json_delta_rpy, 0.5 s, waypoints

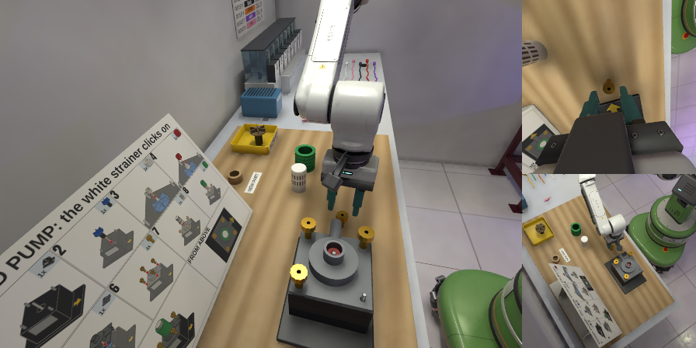R 641 40 79, 0 0 -100, -98 20 0, 39. Base. Camera 691 446 494, 23 -74 -63, -97 -21 -10

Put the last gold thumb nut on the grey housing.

{"arm": {"position": {"x": -0.4, "y": -1.0, "z": -32.1}, "rotation": {"roll": 0.0, "pitch": 0.0, "yaw": 0.8}}}
